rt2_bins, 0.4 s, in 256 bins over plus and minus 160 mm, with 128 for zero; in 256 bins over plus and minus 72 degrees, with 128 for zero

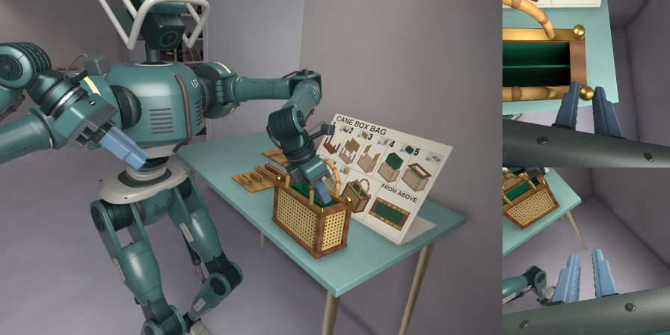R 353 -276 1119, 50 50 -71, 71 -70 1, 17. L 531 81 967, 29 42 -86, 82 -58 0, 18. Base. Camera 809 -547 1321, -57 72 -40, 78 63 2

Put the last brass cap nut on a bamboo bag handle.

0 128 128 128 128 128 128 217 119 116 125 128 128 133 255 128 128 128
